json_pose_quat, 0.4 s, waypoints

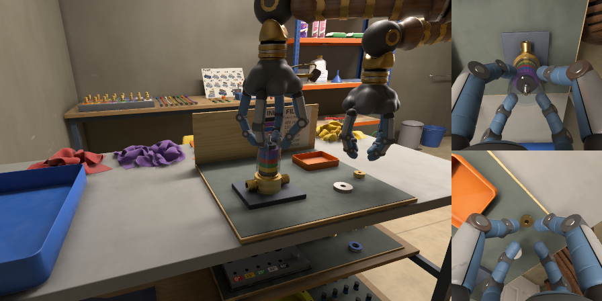R 572 -231 93, 0 0 -100, -97 23 0, 40, tips 0 -30 178, 30 0 179, 0 30 179, -30 -1 179. L 644 43 153, 0 -1 -100, -87 -49 0, 53, tips 0 36 179, 37 1 179, 0 -37 179, -36 1 179. Camera 202 439 331, 80 -50 -33, -53 -85 -2
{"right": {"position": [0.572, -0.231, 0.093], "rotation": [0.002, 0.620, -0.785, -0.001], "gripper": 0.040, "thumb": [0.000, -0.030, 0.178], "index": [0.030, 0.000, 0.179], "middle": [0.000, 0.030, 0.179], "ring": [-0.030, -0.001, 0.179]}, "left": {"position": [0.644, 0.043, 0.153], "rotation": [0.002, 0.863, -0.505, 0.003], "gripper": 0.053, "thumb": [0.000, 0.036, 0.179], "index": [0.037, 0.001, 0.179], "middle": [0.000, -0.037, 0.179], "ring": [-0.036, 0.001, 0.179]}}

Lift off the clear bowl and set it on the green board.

{"right": {"position": [0.571, -0.231, 0.093], "rotation": [0.001, 0.419, -0.908, 0.001], "thumb": [0.000, -0.029, 0.178], "ring": [-0.030, 0.000, 0.179]}, "left": {"position": [0.646, 0.044, 0.215], "gripper": 0.038, "thumb": [0.000, 0.028, 0.176], "index": [0.023, 0.000, 0.173], "middle": [0.001, -0.024, 0.174], "ring": [-0.023, 0.000, 0.174]}}
